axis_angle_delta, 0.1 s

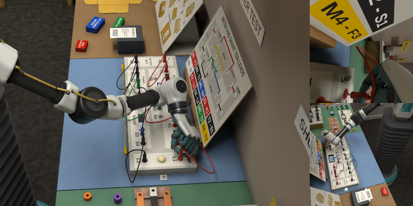R 154 -717 60, -64 20 -74, -35 -93 6, 1, tips 16 35 106, 18 56 109, 7 45 63, -10 43 55, -22 42 51. Base. Camera -709 -829 1131, 70 17 -69, 26 -96 3

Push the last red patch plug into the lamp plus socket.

position: 0.3 -0.1 -0.2; rotation: -0.10 0.91 0.40 1.2; gripper: 0.0; thumb: 0.4 1.9 -1.1; index: 0.4 -1.8 -1.3; middle: 0.0 0.0 0.0; ring: 0.0 0.0 0.0; little: 0.0 0.0 0.0
base: 0.0 0.0 0.0
